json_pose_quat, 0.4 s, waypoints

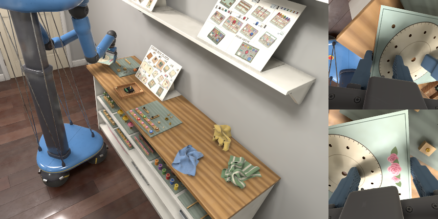R 489 -189 905, 0 15 -99, 0 -99 -15, 90. L 489 -43 906, 0 -34 -94, 1 -94 34, 38. Base. Camera -1211 -1066 1862, 77 15 -61, 27 -96 10
{"right": {"position": [0.489, -0.189, 0.905], "rotation": [0.076, -0.997, -0.001, 0.000], "gripper": 0.090}, "left": {"position": [0.489, -0.043, 0.906], "rotation": [0.171, 0.985, 0.003, 0.000], "gripper": 0.038}, "base": [0.000, 0.000, 0.000]}

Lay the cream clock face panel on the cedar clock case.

{"right": {"position": [0.490, -0.188, 0.905], "rotation": [0.083, -0.997, -0.003, -0.001], "gripper": 0.088}, "left": {"position": [0.489, -0.046, 0.907], "rotation": [0.176, 0.984, 0.004, 0.001], "gripper": 0.037}, "base": [0.001, -0.004, -0.031]}
